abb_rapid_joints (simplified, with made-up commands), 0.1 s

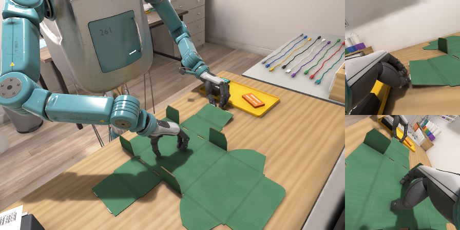R joints 52 35 -63 81 77 -51 -35, 505 -129 17, 0 1 -100, 40 92 1, 59, tips 15 9 124, 21 81 126, 4 84 125. L joints 7 34 -36 109 -18 -40 85, 479 170 19, 42 -37 -83, -90 -27 -33, 12, tips 15 -35 124, 21 -61 125, 4 -61 126. Torso joints 350. Base. Camera 901 -465 537, -59 54 -60, 72 69 -8
T_ROB_R: MoveAbsJ [51.8,34.8,-63.3,81.2,76.7,-51.0,-35.1], v10, fine, tool0;
T_ROB_R: g_MoveTo 58.7;
T_ROB_R: Set_thumb [15.1,8.9,124.0];
T_ROB_R: Set_index [21.0,81.1,125.5];
T_ROB_R: Set_middle [4.4,84.2,124.8];
T_ROB_L: MoveAbsJ [6.8,34.3,-36.3,109.3,-18.4,-40.3,85.0], v10, fine, tool0;
T_ROB_L: g_MoveTo 11.6;
T_ROB_L: Set_thumb [14.6,-34.6,123.9];
T_ROB_L: Set_index [21.4,-60.9,125.3];
T_ROB_L: Set_middle [4.2,-61.5,125.5];
Set_torso [350.0];
Set_base [0.0,0.0,0.0];

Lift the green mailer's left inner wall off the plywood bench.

T_ROB_R: MoveAbsJ [51.2,34.4,-63.6,80.3,76.6,-50.4,-35.7], v60, fine, tool0;
T_ROB_R: g_MoveTo 58.5;
T_ROB_R: Set_thumb [14.7,10.8,124.3];
T_ROB_R: Set_index [21.0,83.7,125.8];
T_ROB_L: MoveAbsJ [7.7,32.8,-37.5,109.2,-19.1,-41.9,84.7], v80, fine, tool0;
T_ROB_L: g_MoveTo 15.1;
T_ROB_L: Set_thumb [13.8,-30.7,124.8];
T_ROB_L: Set_middle [4.2,-61.6,125.6];
Set_base [-0.1,0.0,0.0];
